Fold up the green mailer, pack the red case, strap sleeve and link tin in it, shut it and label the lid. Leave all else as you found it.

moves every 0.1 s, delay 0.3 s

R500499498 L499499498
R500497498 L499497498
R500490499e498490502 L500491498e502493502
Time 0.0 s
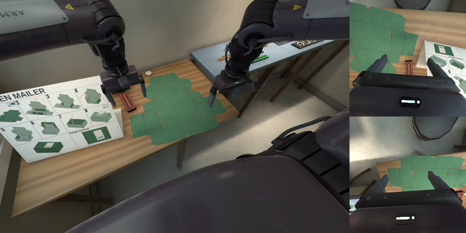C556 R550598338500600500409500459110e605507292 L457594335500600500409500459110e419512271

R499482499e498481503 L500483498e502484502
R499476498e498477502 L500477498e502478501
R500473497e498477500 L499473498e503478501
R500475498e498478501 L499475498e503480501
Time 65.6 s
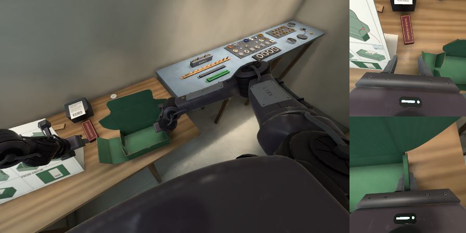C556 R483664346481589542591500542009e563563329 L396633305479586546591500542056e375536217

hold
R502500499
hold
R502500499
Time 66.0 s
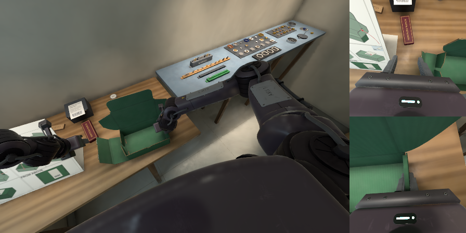C556 R483664346481589542591500542009e563563329 L396633305479586546591500542056e374536217

hold
hold
L498517504504500501500e499513502
L496534508507500502500e499527501
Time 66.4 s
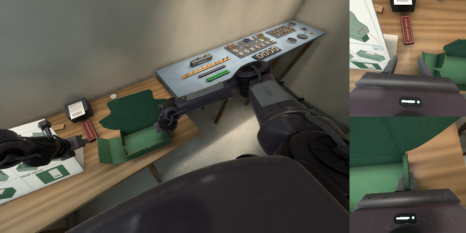C556 R484664346481589542591500541009e563563329 L396633305479586546591500542056e374536217

L499540505505500502500e500530506
L505535503e502526511
L516520506e503517518
L524502510e504507523
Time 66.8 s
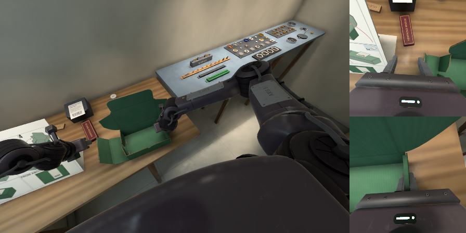C556 R484664346481589542591500542009e563563329 L395644307477583551591499542056e374545218

L529490512e506502525
L531486512
L531484513
L530485513
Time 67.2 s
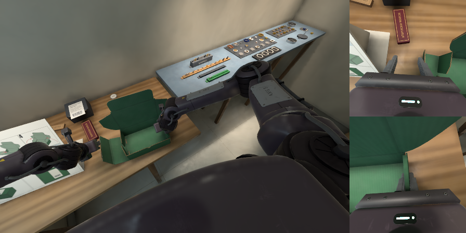C556 R484664346481589542591500541009e563563329 L403648311477583551591499542056e375549226

L529489512
L528494512
L527499512
L525504511
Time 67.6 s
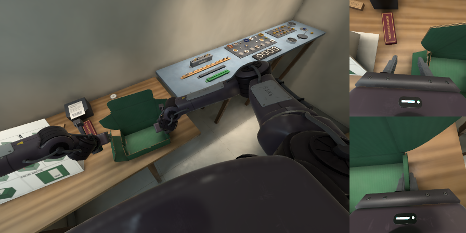C556 R484664346481589542591500542009e563563329 L416642317477583551591499542056e379549238

L522508509
L518511507
L513515505e511507516
L509518503499500500470
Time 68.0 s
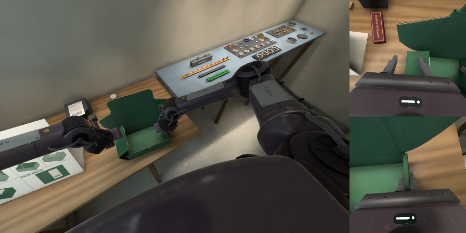C556 R484664346481589542591500541009e563563328 L427643322477583551591499542056e384552249

L506520500497500499500
L504522497495500498500
L503524494494501497500
L502523494494501497500
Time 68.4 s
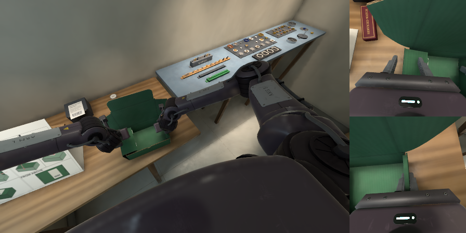C556 R484664345481589542591500541009e563563328 L431651324477584550590499543056e388556254

L499523493494500499500
L500517496
L500509497499500500500
L498504497499500500477
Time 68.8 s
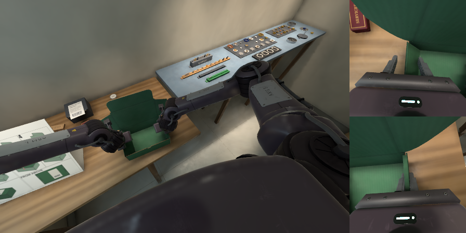C556 R483664345481589542591500542009e563563329 L432661322481588543591499542056e390560255

L496501497499500501500
L496500498499500501490
L496500498499500501477
L498499498500500501500
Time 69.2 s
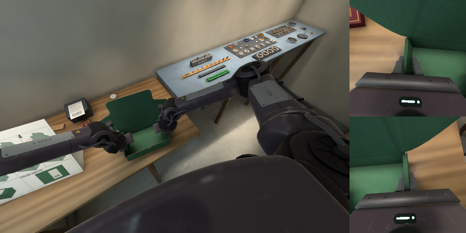C556 R483664345480589542591500542009e562563329 L433663322482589542591498542023e391561256

L500499499
hold
hold
hold
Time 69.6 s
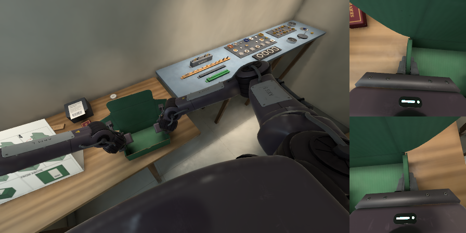C556 R483664345480589542591500542009e563563328 L432663322481589541591500542008e391561256

L500503499500500500507
L500508499
L500513499
L500518499
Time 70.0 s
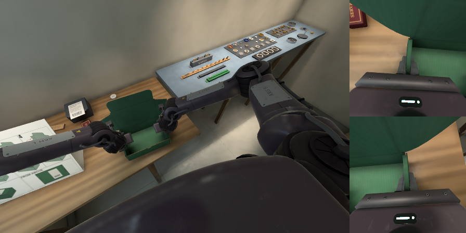C556 R483664345480589542591500542009e563563329 L432663322480589541591500542008e391562256

L499522499
L500521498500500499507
L499520498
L499517499502500501510
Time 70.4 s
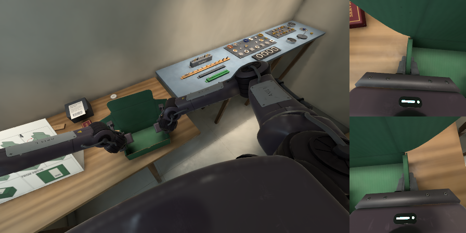C556 R483664346481589542591500542009e562564330 L432665323481589541591500542009e391563258

L499516500503500501507
L498515500504500502500
L496514500504500506500
L494513499503500508500
